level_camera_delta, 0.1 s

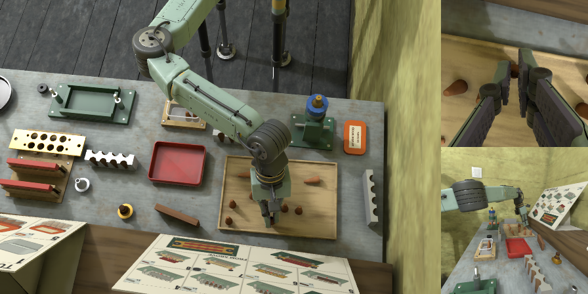R 36 1071 280, 2 92 -38, -100 0 -7, 7. Camera 1130, -7 92 40, 100 8 0

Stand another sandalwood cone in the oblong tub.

R498475502500500500497
